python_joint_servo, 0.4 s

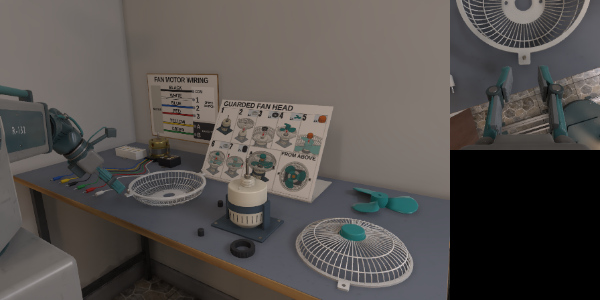R joints -46 80 10 10 -35 -66 72, 505 307 82, 56 -16 -81, -27 -96 0, 36. Torso joints 678. Base. Camera 0 -428 412, 79 56 -27, 57 -82 -2
arm.servo_j([-0.811, 1.401, 0.010, 0.010, -0.605, -1.153, 1.264])
arm.gripper.move(0.036)
torso.move(0.678)
base.move(0.000, 0.000, 0.000)

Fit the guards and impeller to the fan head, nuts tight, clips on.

arm.servo_j([-0.760, 1.321, 0.022, 0.022, -0.617, -1.059, 1.268])
